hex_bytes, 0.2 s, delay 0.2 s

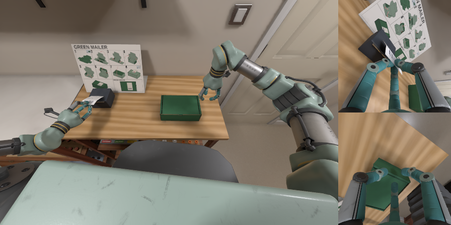R 209 474 418, 0 100 -1, -1 -1 -100, 35, tips 0 -26 147, 22 13 146, -22 13 147. L -440 482 368, 16 24 96, 3 -97 24, 0, tips 0 8 147, 6 -4 146, -5 -4 146. Base. Head 6 56. Camera 1458, 0 84 55, 100 0 0

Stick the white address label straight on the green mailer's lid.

80E80B886800800800C008008008008008008008008008005D18D780A800800800FC6800800800800800800800800800800800800800800
